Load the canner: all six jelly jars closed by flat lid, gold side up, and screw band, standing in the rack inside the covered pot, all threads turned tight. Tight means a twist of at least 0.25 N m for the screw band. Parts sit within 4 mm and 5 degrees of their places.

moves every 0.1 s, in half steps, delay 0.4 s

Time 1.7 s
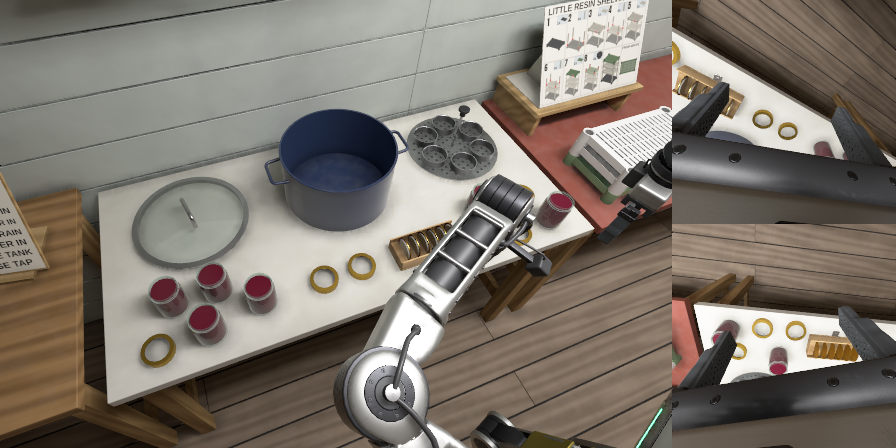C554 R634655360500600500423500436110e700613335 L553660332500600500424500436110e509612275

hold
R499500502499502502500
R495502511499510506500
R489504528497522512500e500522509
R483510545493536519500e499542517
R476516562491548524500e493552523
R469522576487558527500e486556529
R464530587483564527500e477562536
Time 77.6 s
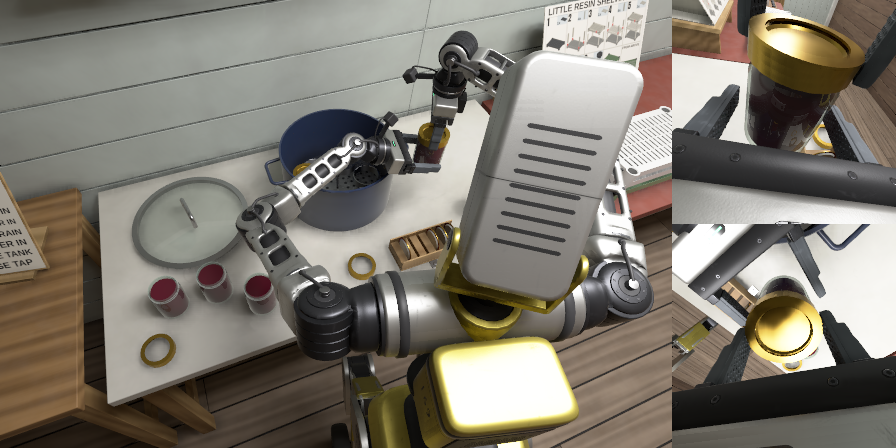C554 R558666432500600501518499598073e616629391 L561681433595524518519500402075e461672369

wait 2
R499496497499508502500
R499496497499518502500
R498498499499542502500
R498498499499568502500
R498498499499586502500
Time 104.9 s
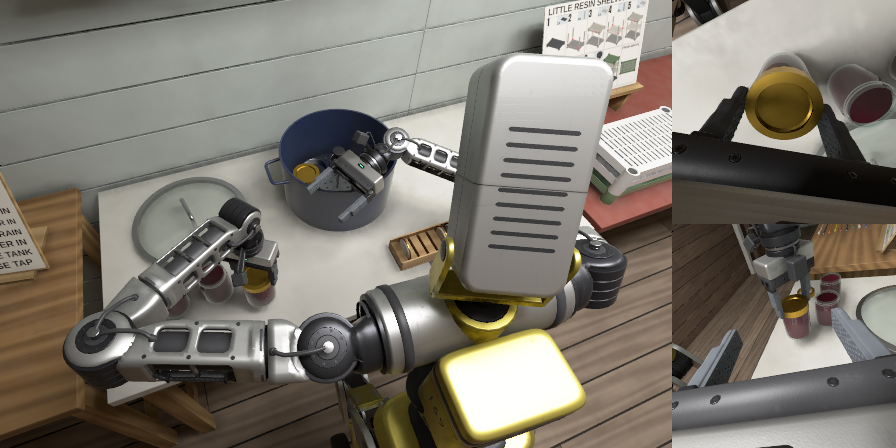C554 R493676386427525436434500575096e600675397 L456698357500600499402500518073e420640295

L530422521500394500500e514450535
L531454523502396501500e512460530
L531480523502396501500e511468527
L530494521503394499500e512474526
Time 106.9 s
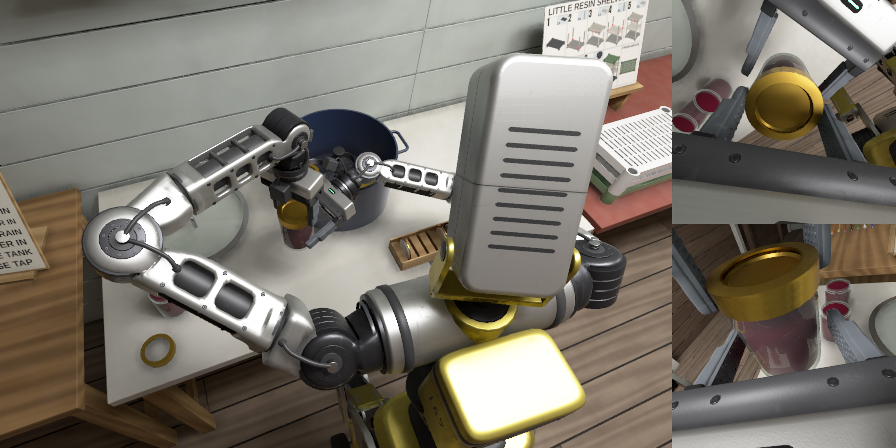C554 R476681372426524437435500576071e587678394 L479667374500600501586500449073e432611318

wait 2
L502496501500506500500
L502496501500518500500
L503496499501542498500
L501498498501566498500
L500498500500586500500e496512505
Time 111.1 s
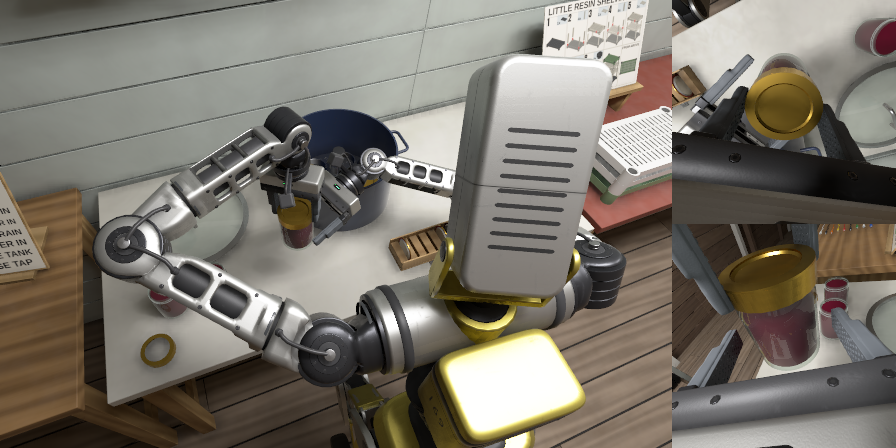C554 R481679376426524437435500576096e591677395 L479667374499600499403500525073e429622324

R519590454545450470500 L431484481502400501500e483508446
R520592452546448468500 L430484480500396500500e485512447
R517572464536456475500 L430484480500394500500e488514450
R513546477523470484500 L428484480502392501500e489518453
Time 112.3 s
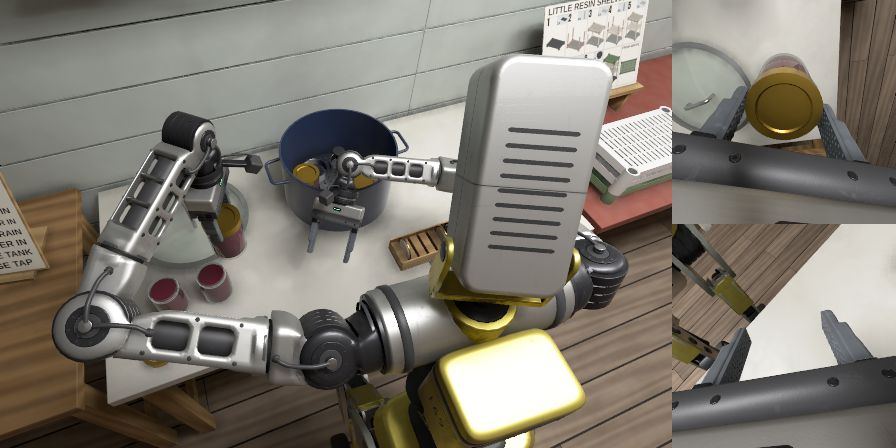C554 R495703370478570432405500531076e579666396 L442661364501600500508500400073e422629298

L463490489500444500500e500504491
L481494493500470500500
L495496497500488500500
L500496500
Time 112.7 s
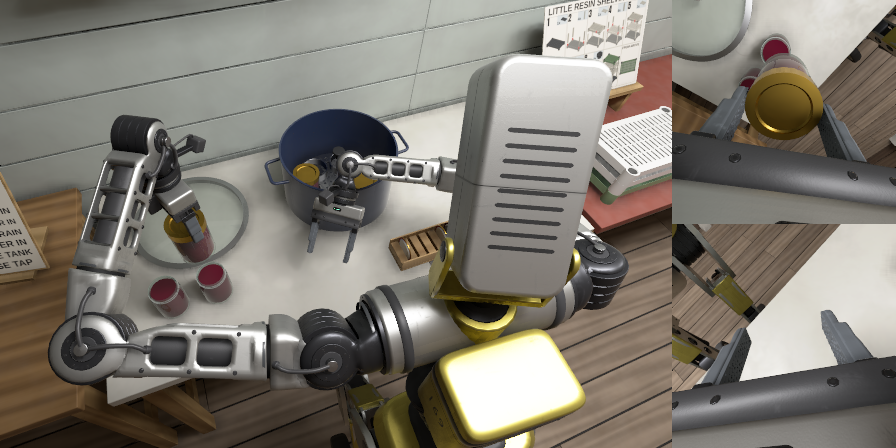C554 R495703370478570432405500531076e579666396 L427658360501600500576499435073e422632293

hold
hold
B500500497
B500500490
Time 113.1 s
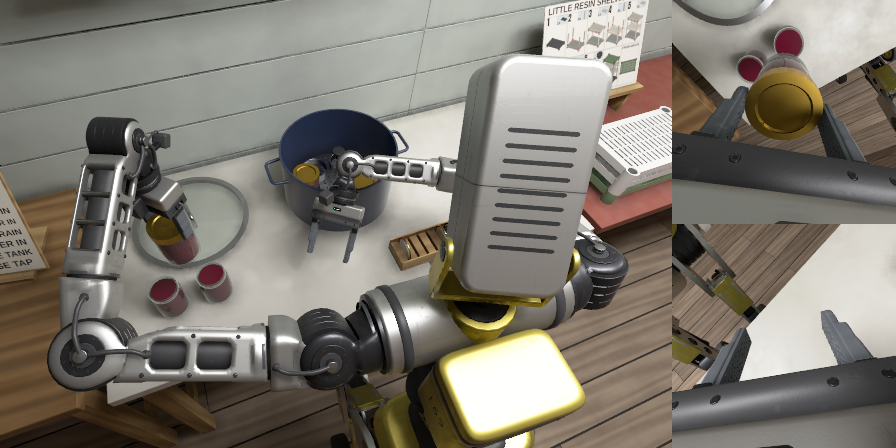C554 R495703370478570432405500531076e579666396 L421657358501600501591499459073e421633292

B500500480
L501496503 B500500469
R502500501 B500500459
B500500450
L502496501 B500500442
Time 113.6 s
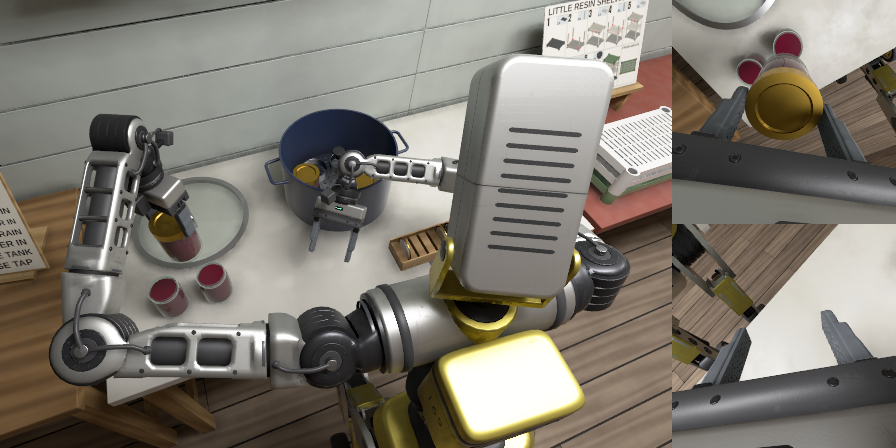C554 R497703371477570433406500533076e580666396 L422657361501600501590499457073e421633294

B500500435
B500500429
R503500499 B500500425
L503496499 B500500422
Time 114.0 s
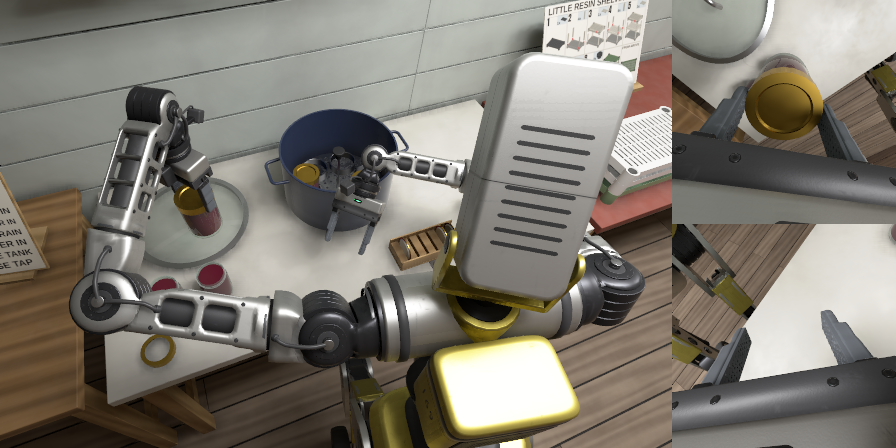C554 R508703379466570437412500547076e595666390 L433657381502600500583499444073e422633316

B500500421
B500500422
L500498500 B500500424
B500500427
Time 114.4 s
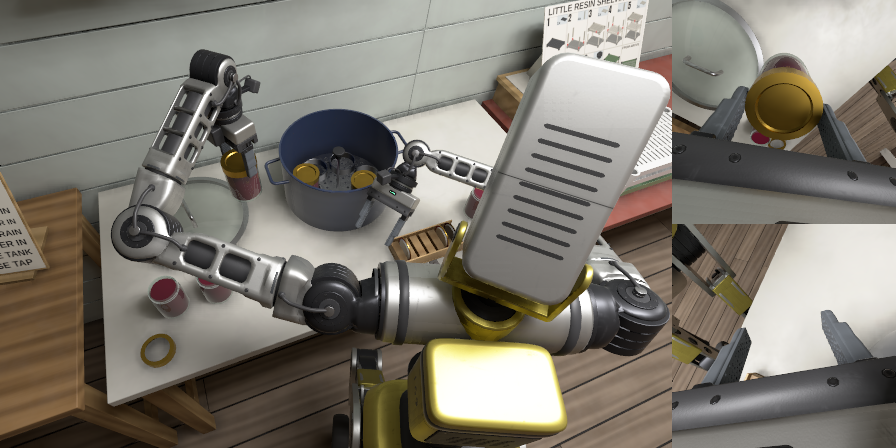C554 R527703386453570446425500566076e615666378 L455657405502600500568499426073e429633345

B500500432
B500500438
B500500445
B500500453
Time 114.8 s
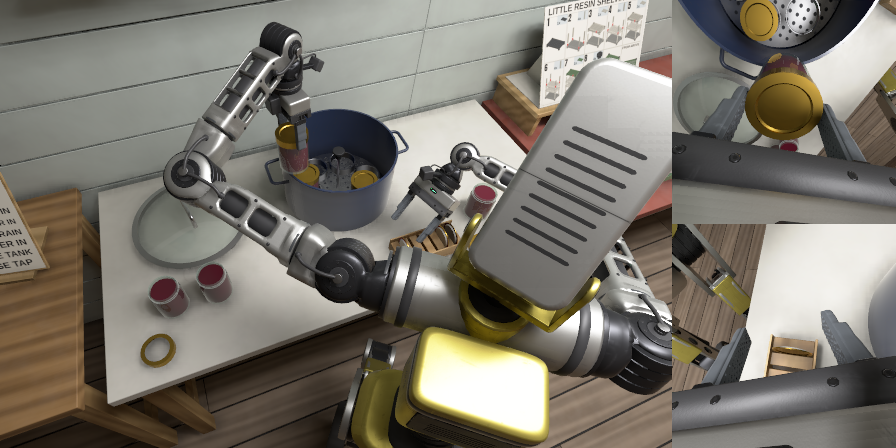C554 R548703390442570459442500582076e631666361 L482657425502600500549499413073e442633372

L498496499 B500500463
R497498501 B500500473
L496496498 B500500484
hold
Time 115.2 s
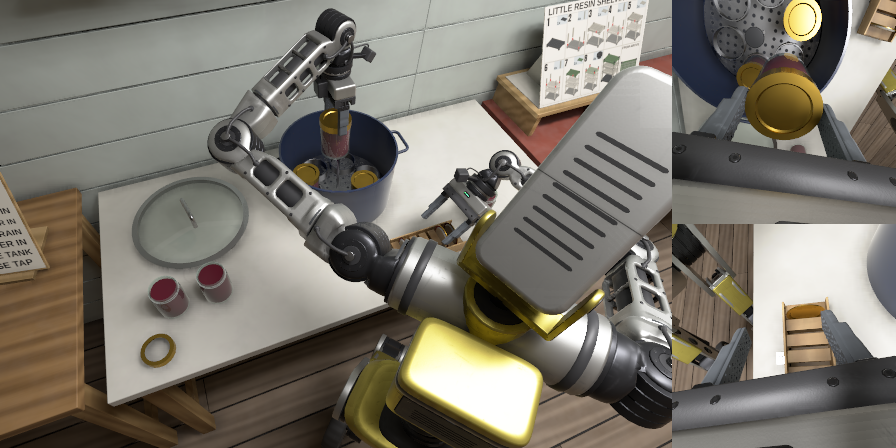C554 R563703389436570469457500590076e640666346 L504657435501600499533499406073e456633390

hold
hold
hold
R502500501
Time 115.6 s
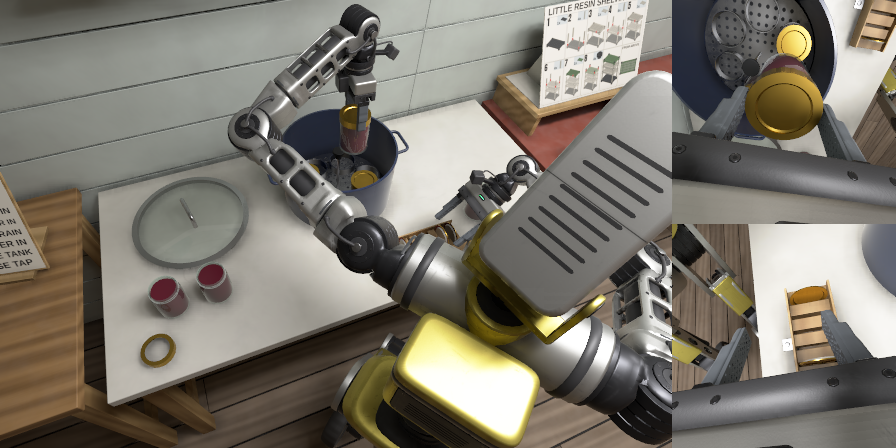C554 R568703388434570473462500593076e642666342 L511657437501600499528499404073e461633395

R507500508 L496498503500492500500
R515502520 L491500509500480500500
R531518543500502500500 L478506523500454500500
R545536561501504498500 L466510535499428502500
R541546554501504498500 L457512544499410502500
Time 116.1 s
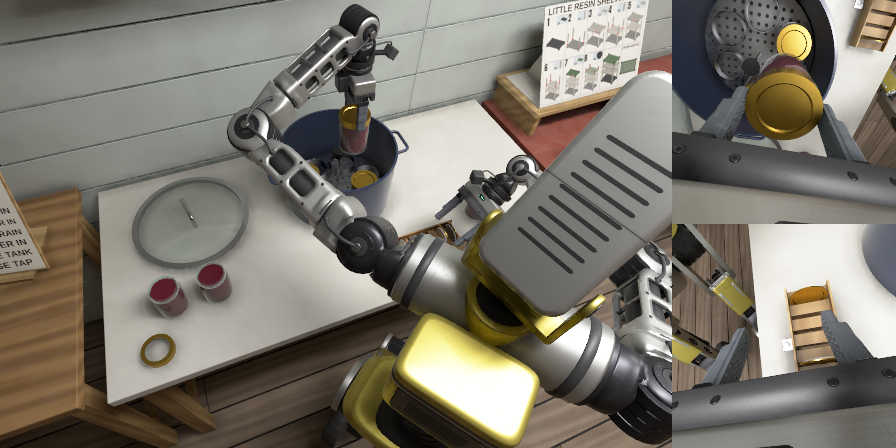C554 R568703389434570473462500592076e642665342 L511657437502600499529499404073e461633394

R528544540 L455514550501400503500
R515528520 L452514551502396501500
R506510507 L452514551502394501500
L452514551502394501500e508490506
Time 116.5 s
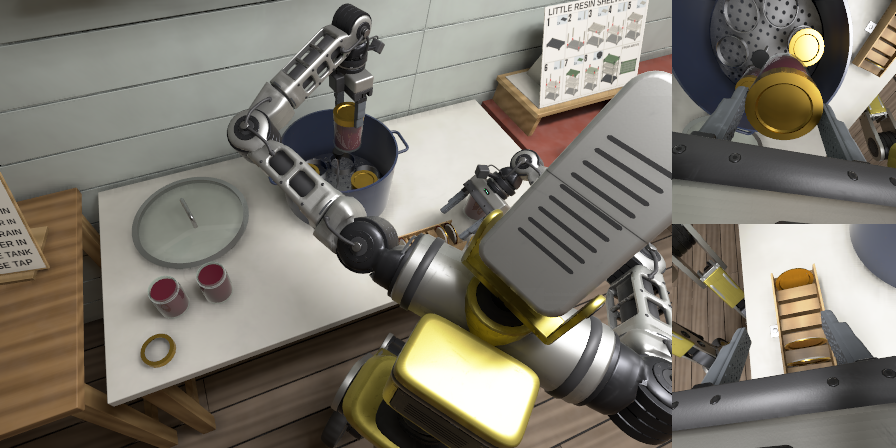C554 R575708399434570474464500593076e635666346 L505659443501600499565499424073e461634395

L452514551501396503500e511486505
L457512546502404501500
L464510540502416501500
L477506527502444501500
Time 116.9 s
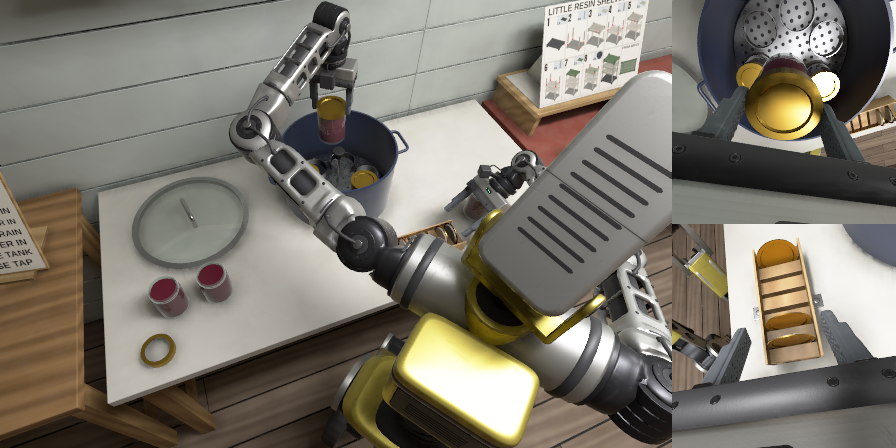C554 R578713402434570474464500593076e632666347 L496663453501600500599499484073e461635395

L489500515500472500500
L496498505500488500500
hold
hold
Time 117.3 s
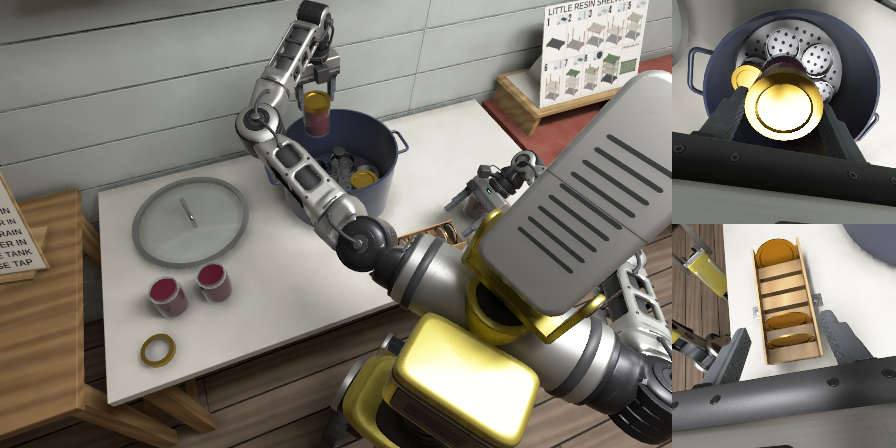C554 R578713403434571475464500593076e632666347 L486666464500600501585500553073e464632397

hold
hold
R498504499 L501504498
R493510497 L498520499
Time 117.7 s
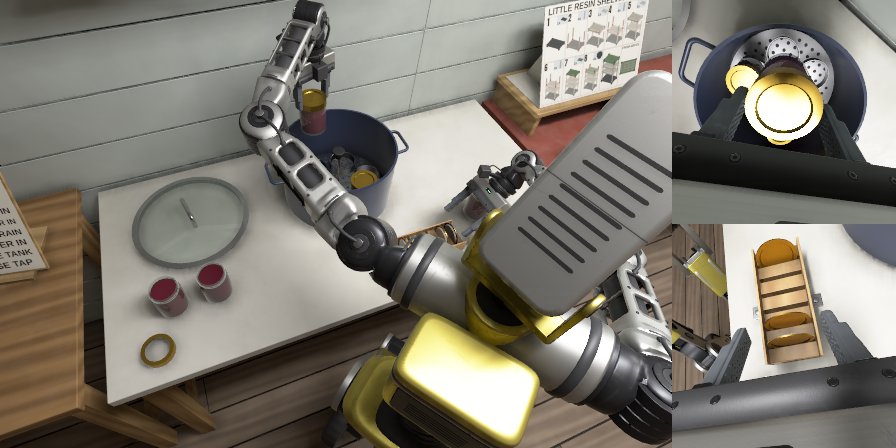C554 R578713403434571475464500593076e632666347 L485667465499600501576500564073e465632398

R484524492 L498552499499502502500
R476536491498502499500 L498582499
R472544489 L498602499
R474542490500500500500 L498610499
R482528492 L500606500
R491514496500500500486 L501594498
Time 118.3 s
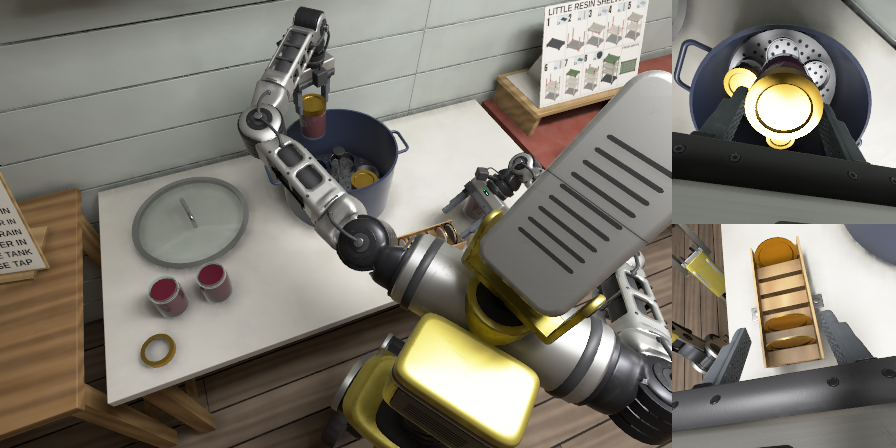C554 R576717402434571475464500593076e630669346 L484676465499600501577501564073e463636397

R496506498 L501570498
R498502499500500500496 L498548499
L500532500e506500505
L500526500e507496508
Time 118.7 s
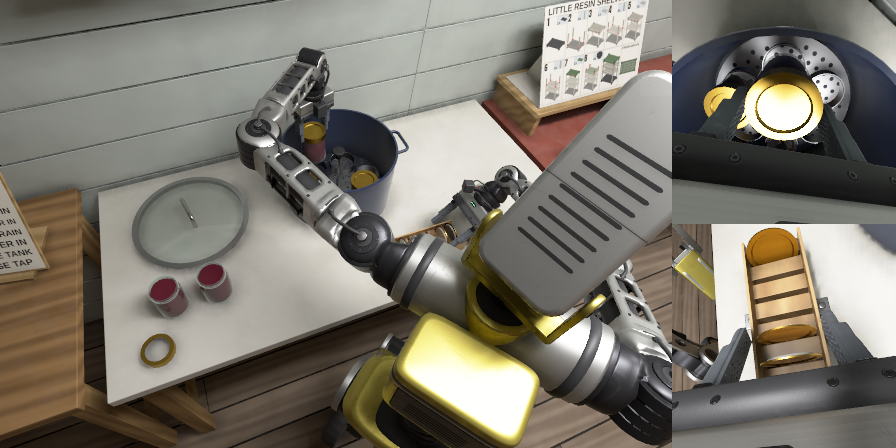C554 R571724400434571475464500593070e628672346 L484700466499600501577501564073e462641397

L502514501
L500506500
L500502500
hold
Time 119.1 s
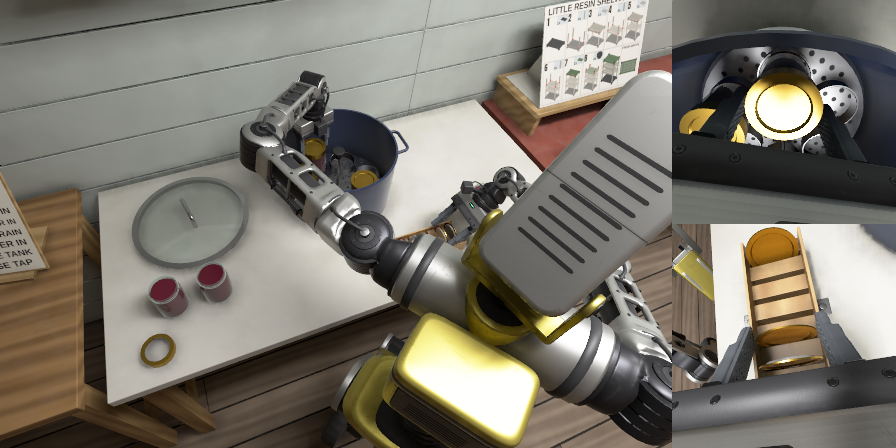C554 R571725400434571475465500594064e628672346 L484711465499600501577501564073e463642398

hold
R500490500 L500502500500500500511
R501472498
R502444496
R503428488 L500496500
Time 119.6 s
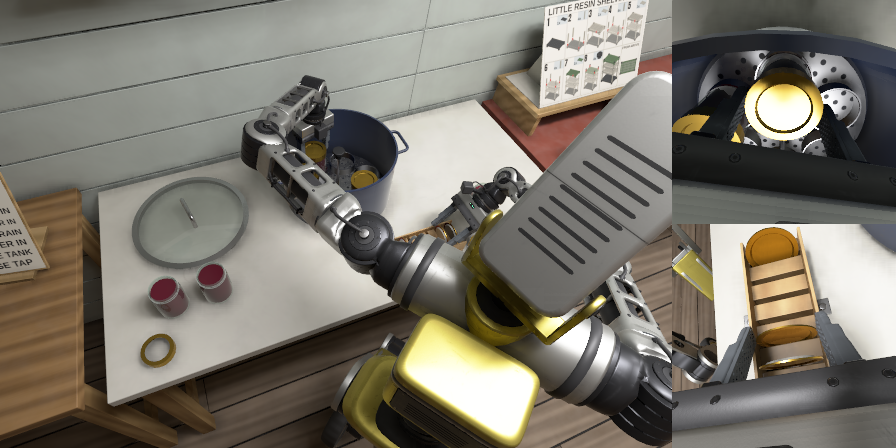C554 R571725400434571475465500594064e628672346 L484712465499600501577501564073e463642398

R514442460 L498488499
R524468430 L501476498
R533486401 L509452495500498500500
R540496382 L521430492
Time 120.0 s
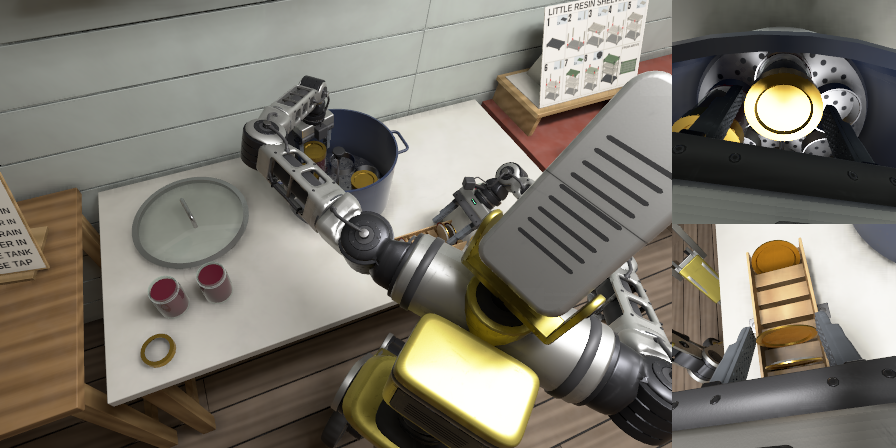C554 R571718399434571475465501594064e631670346 L484713465499600501577501564084e463642398

R544500373 L548420483500494500500
R544502373e583502402 L572422474500492500500
R541504378 L586438467500492500500
R537508387 L593456466500490500500
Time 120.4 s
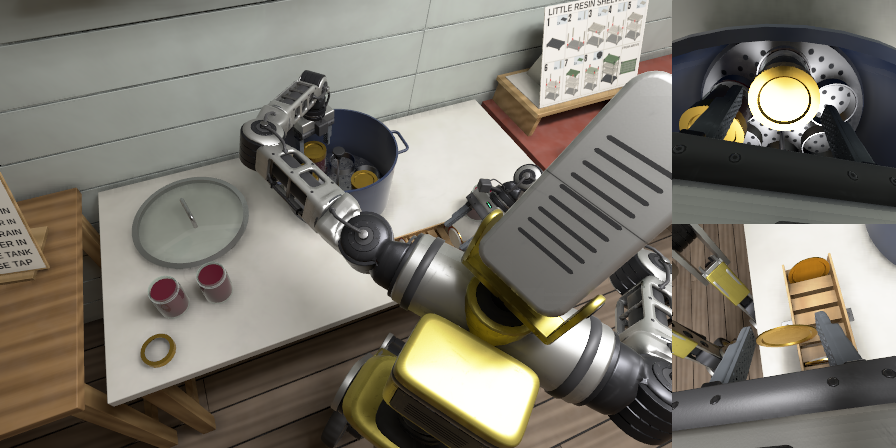C554 R576710382434571475465500594064e653670332 L485705465499600501577500564084e462641397

R526522415 L594478464498490499500
R517532449 L594494464498490499500e528478520
R509524476 L596502465498490499500
L596500465500490500500
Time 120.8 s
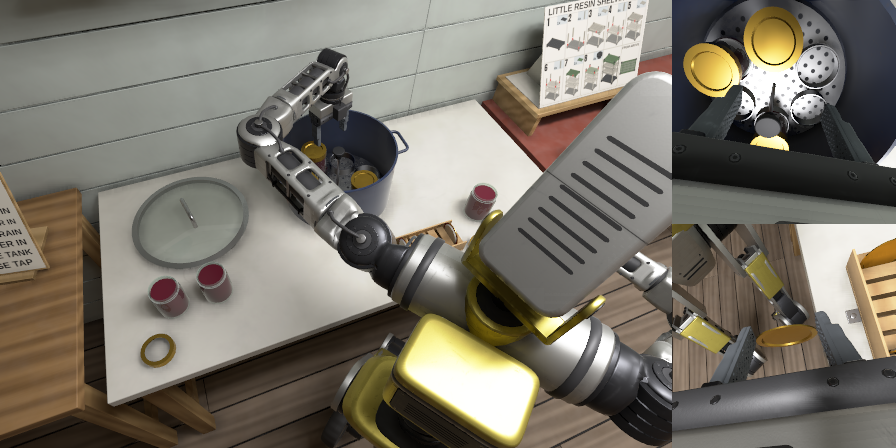C554 R585710355434571475465500594064e668670311 L501690459499600501573500569084e464637398

L595500463500490500500
L594500464499490497504
L594500464499490497500
L594500464500492500500
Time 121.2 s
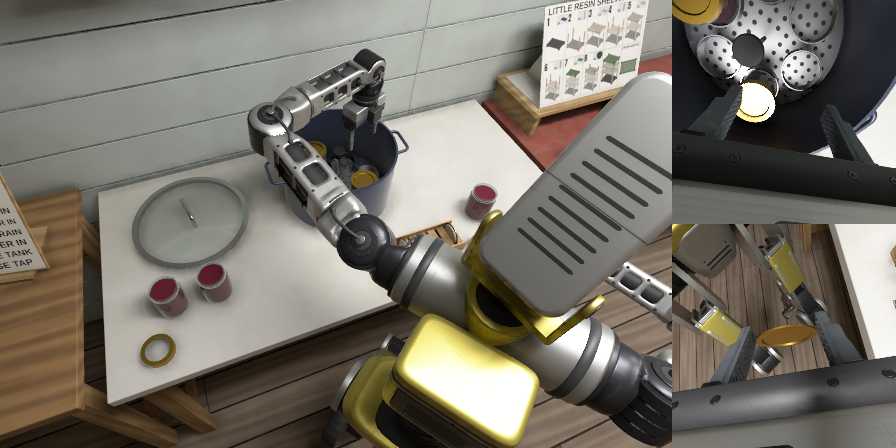C554 R589715346434571475465501594064e671672304 L522688451499600501567501574084e471633403

L594500464500492500500e564476523
L594500464499490497500e568476521
L594500464499490497500
L596500465500490500500
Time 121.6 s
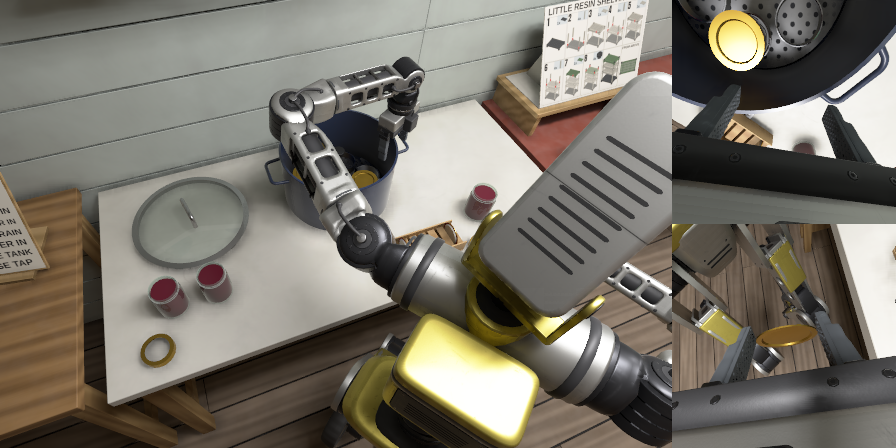C554 R589715346434571475465501594064e671672304 L540688444499600501562500578088e479630407

L596500465500490500500
R500500500 L594500464501490498500
L594500464501490498500
L594502464501490498500
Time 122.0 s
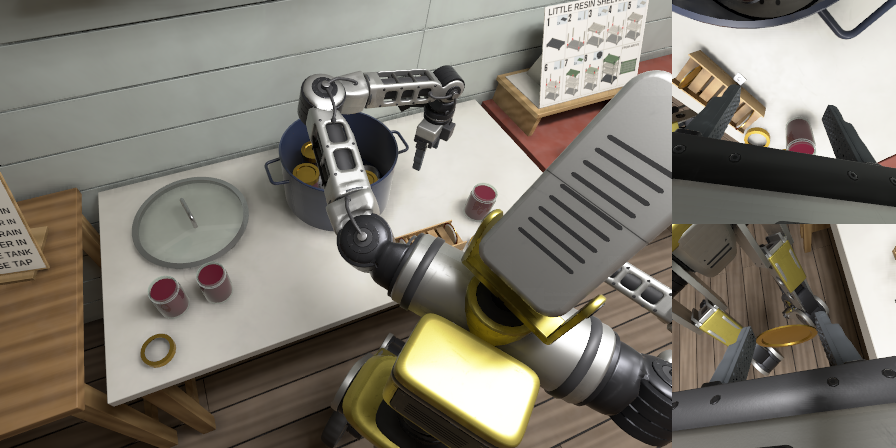C554 R589715346434571475465501594064e670672304 L564688435499600500556500583088e499625413

L594514464498490499500
L594528464498490499500e592506488
L596552465501492498500
L595572467501492498500
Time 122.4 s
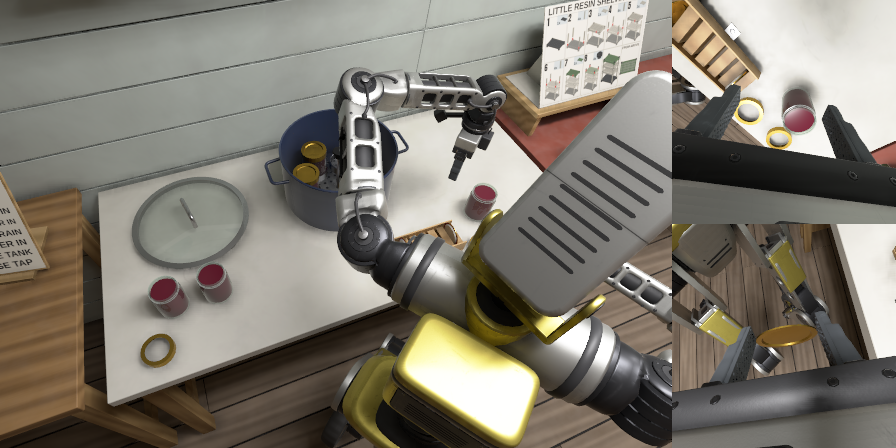C554 R588715346434571475465501594064e670672304 L582688428499600501550500587088e512624414

L594584464501490498500
L591586465501490498500
L588582468501492498500
L577574472501492498500
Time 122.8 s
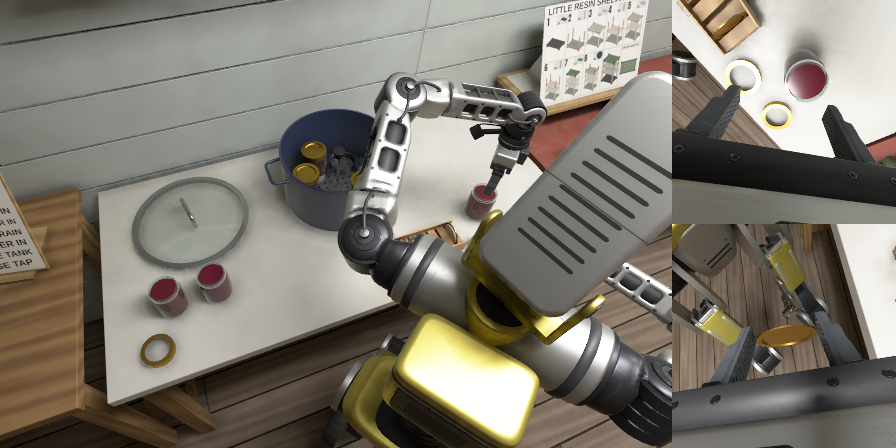C554 R589715346434571475465501594064e671672304 L605696419499600500543500590088e538629410

L551550482
L526526492500498500500
L509510500
hold
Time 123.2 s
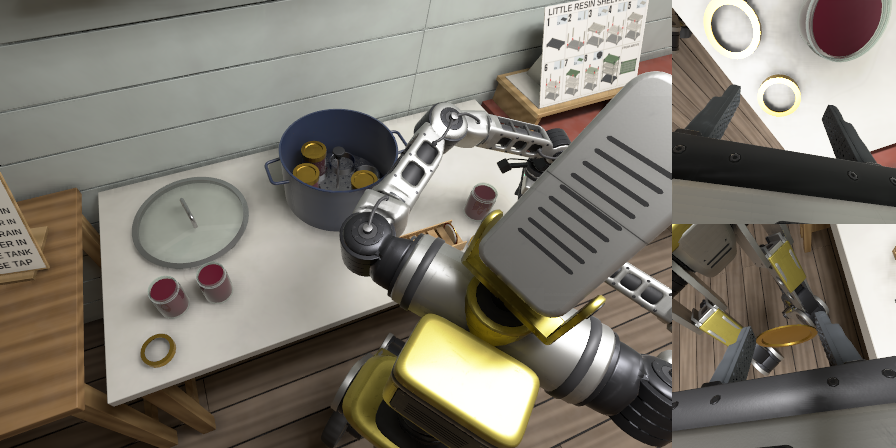C554 R589715346434571475465501594064e671672304 L623712412500600500537501593088e554639404

L499500502503500499500
hold
hold
hold
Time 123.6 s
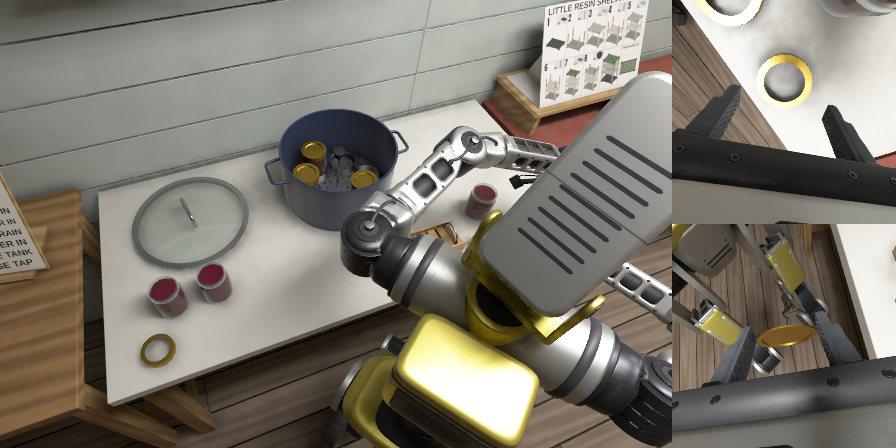C554 R589715346434571475465501594064e671672304 L630720409500600499534501594088e562646398

hold
L500504500
L500512500
L500532500498500499500
L502552501
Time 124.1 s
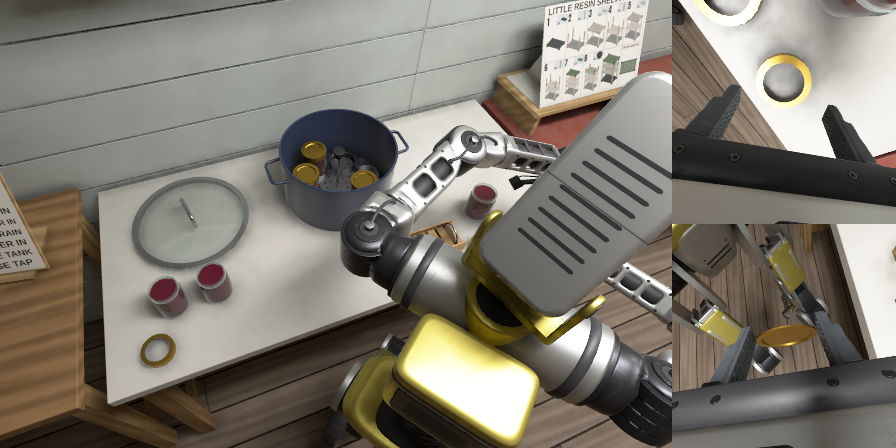C554 R589715346434571475465501594064e671672304 L630720410500600500534500594088e562645398

L500564500
L501562498
L501542498
L500522500
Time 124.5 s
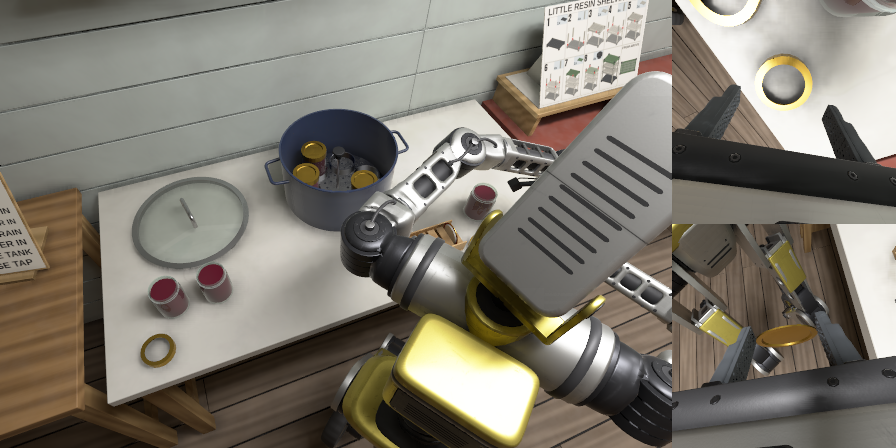C554 R589715346434571475465501594064e671672304 L630725410500600500534500594088e563650397

L500508500
hold
L500500500
L500500500500500500480
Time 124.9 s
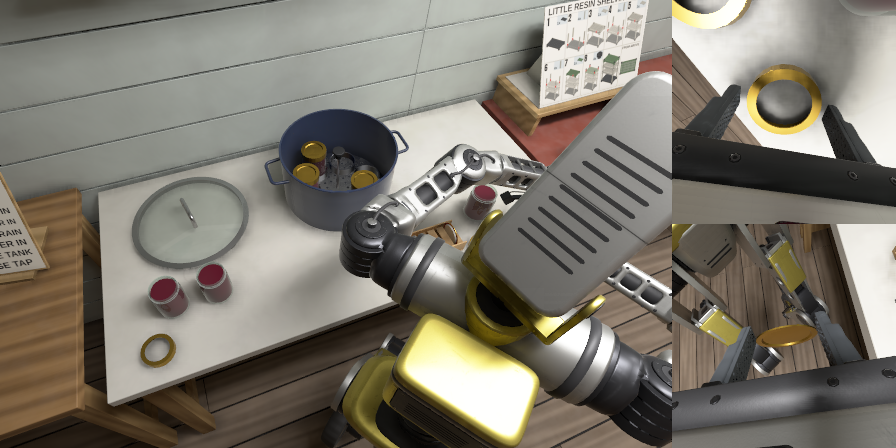C554 R589715346434571475465501594064e671672304 L630735409500600499534501594088e564656395

hold
hold
L500500500500500500491
hold
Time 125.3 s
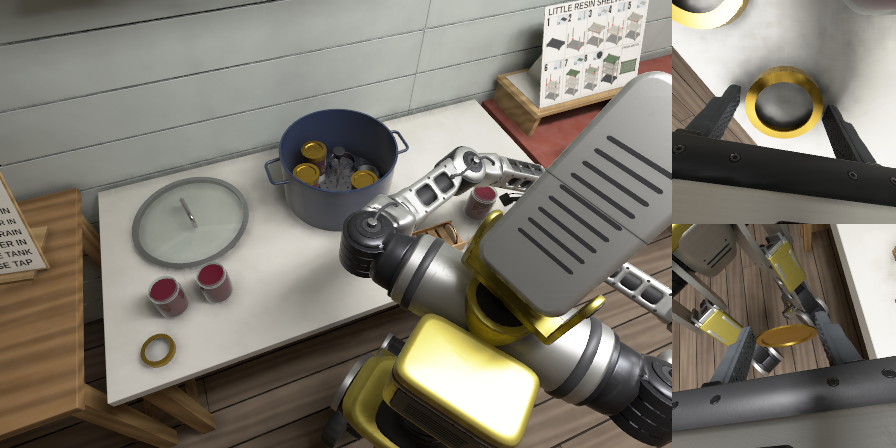C554 R589715346434571475465501594064e671672304 L630736409500600500534500594086e564656395

hold
L500492500
L500480500
L499452502
L494426504
L471410511
R499498502503500499500 L447404519
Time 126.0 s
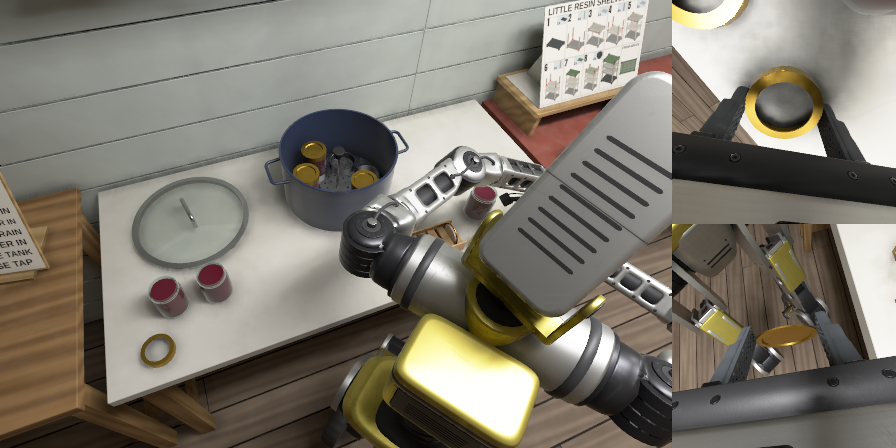C554 R589715346434571475465501594064e671672304 L630735409500600500534500594073e564655395

R502484514512496499500 L425402529
R506468534523492498500 L409406535
R513452572547482493500 L402422536
R519446610574470488500 L399442537
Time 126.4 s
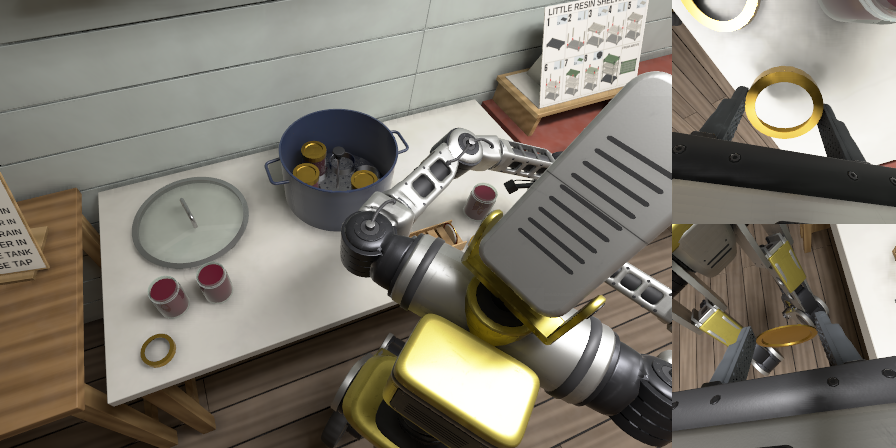C554 R589715346434571475465500594064e671672304 L626719411501600500534500594073e555641403

R526464634586462481500 L399468537
R530488644589458471500e482478547 L399490537
R530498649588454462500e479478550 L401504538
R530500649586454454500e475482550 L401512538
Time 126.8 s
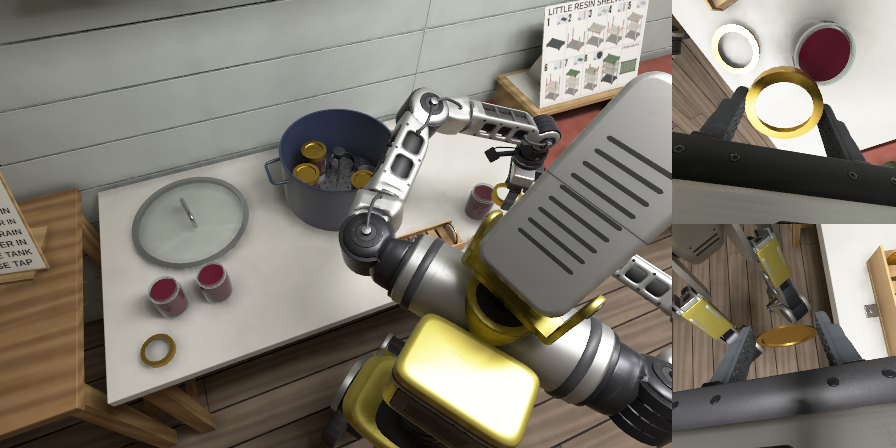C554 R591707357439578489455477586064e670667309 L607700418501600500534500594073e533629412

R533500648579454444500e468482554 L401532538
R532496645573456437500e467480553 L403556538
R529496633564462435500 L407572534
R527496612550468440500 L418572530e443528495
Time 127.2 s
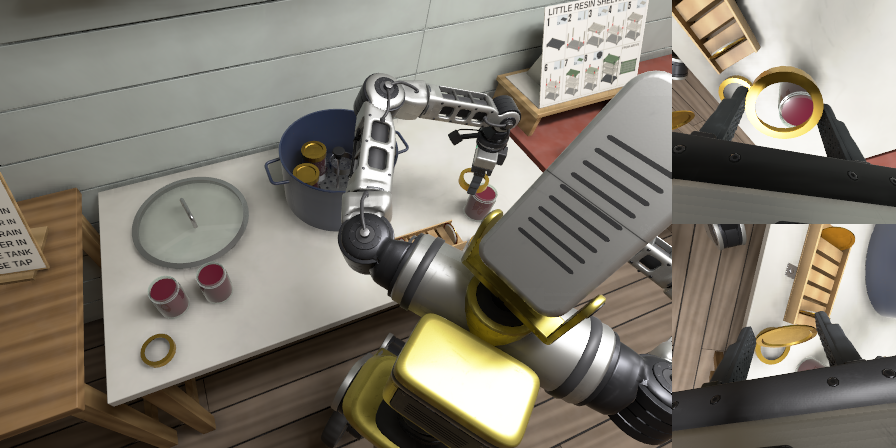C554 R596704384453586521427449546064e667663317 L588698426501600500534500594073e518627414

R519498573532480460500 L444550520
R510500536516492479500 L471526511
R506502511506498492500 L489510504
hold
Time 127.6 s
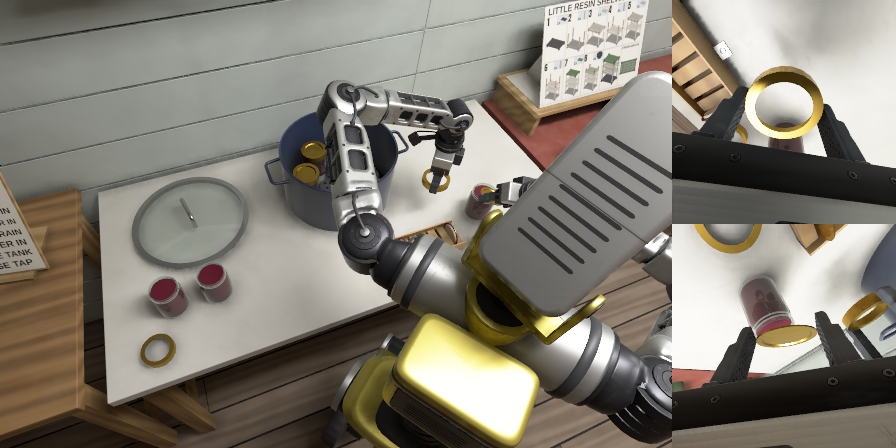C554 R603703418481579558402484491064e658658331 L564711434501600499534500594073e497634414

R500502500500500500500
hold
hold
R498504499498500499500
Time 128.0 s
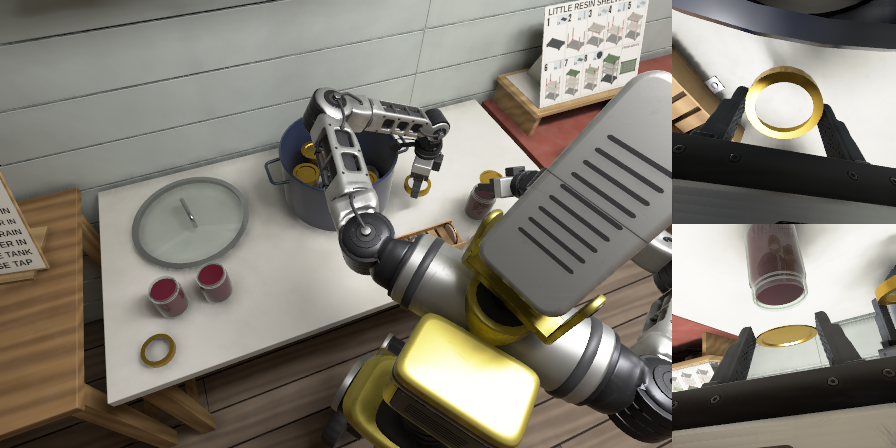C554 R605703426489574566401500483064e656657333 L558716437500600500534500594073e495635414

R497510501494500499500
R499524502494500499500
R501536503494500499500
R500544500
R500540500
